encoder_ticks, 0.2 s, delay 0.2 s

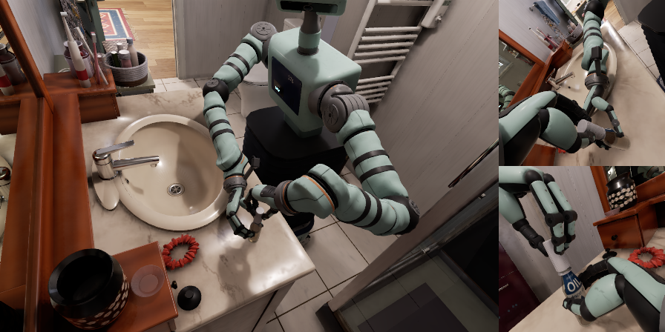R joints 87 -9 -77 57 -154 14 -65, 412 387 49, -39 84 -37, 90 43 1, 21, tips 19 23 104, 20 56 105, 7 56 105. L joints 15 73 25 109 142 -111 -1, 414 391 128, 0 0 -100, -47 88 -1, 11, tips 13 -27 104, 20 -52 105, 5 -51 105. Torso joints 175. Camera 651 661 632, -40 -58 -71, -89 44 14
3041,1946,1175,2702,294,2205,1306,21,19,23,104,20,56,105,7,56,105,2218,2883,2327,3284,3666,780,2034,11,13,-27,104,20,-52,105,5,-51,105,175

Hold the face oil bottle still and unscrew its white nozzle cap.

3042,1943,1170,2697,299,2206,1307,6,17,58,86,18,38,98,5,37,97,2129,2871,2411,3391,3485,885,2258,0,15,-45,98,18,-42,102,4,-42,101,174
